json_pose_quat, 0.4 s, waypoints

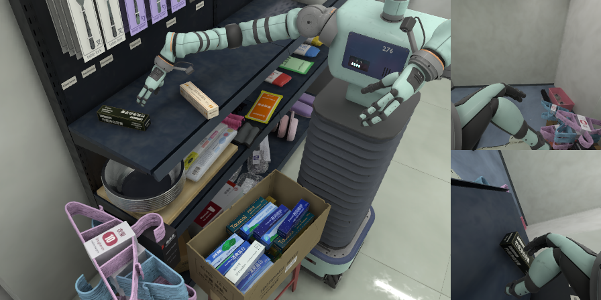R 524 -577 1027, 9 -38 -92, 99 14 4, 65, tips 13 1 104, 18 79 105, 3 78 105. L 547 111 1333, 24 -66 -71, -94 -34 0, 81, tips 13 10 103, 18 -89 104, 3 -90 105. Camera 1202 243 1792, -58 -42 -70, -60 80 1
{"right": {"position": [0.524, -0.577, 1.027], "rotation": [0.162, 0.647, 0.736, -0.116], "gripper": 0.065, "thumb": [0.013, 0.001, 0.104], "index": [0.018, 0.079, 0.105], "middle": [0.003, 0.078, 0.105]}, "left": {"position": [0.547, 0.111, 1.333], "rotation": [0.218, 0.756, -0.531, 0.314], "gripper": 0.081, "thumb": [0.013, 0.010, 0.103], "index": [0.018, -0.089, 0.104], "middle": [0.003, -0.090, 0.105]}}

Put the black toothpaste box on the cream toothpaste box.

{"right": {"position": [0.606, -0.614, 1.017], "rotation": [0.240, 0.557, 0.777, -0.169], "gripper": 0.066, "thumb": [0.013, 0.000, 0.104], "middle": [0.003, 0.079, 0.105]}, "left": {"rotation": [0.219, 0.756, -0.531, 0.314]}}
